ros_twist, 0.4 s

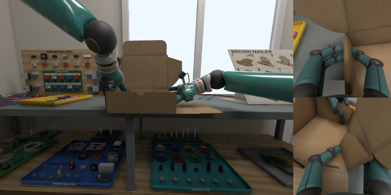R 634 -32 818, 6 92 -38, 94 8 34, 27, tips 0 -12 143, 12 38 147, -12 26 148. L 629 148 845, 75 13 -65, -8 -96 -27, 12, tips 0 31 146, 12 -1 135, -12 4 132. Base. Head 2 8. Camera 179 3 898, 99 3 -14, 3 -100 0

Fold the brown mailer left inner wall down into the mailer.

right_twist: {linear: {x: 0.000, y: 0.001, z: 0.000}, angular: {x: 0.00, y: 0.00, z: 0.00}}
right_gripper: {position: 0.027}
right_thumb: {thumb_x: 0.000, thumb_y: 0.000, thumb_z: 0.000}
right_index: {index_x: 0.000, index_y: 0.000, index_z: 0.000}
right_middle: {middle_x: 0.000, middle_y: 0.000, middle_z: 0.000}
left_twist: {linear: {x: 0.000, y: 0.000, z: 0.000}, angular: {x: 0.00, y: 0.00, z: 0.00}}
left_gripper: {position: 0.000}
left_thumb: {thumb_x: 0.000, thumb_y: -0.015, thumb_z: -0.008}
left_index: {index_x: 0.000, index_y: -0.046, index_z: 0.031}
left_middle: {middle_x: 0.000, middle_y: -0.039, middle_z: 0.030}
cmd_vel: {linear: {x: 0.000, y: 0.000}, angular: {z: 0.000}}
head: {pan: 0.00, tilt: 0.00}
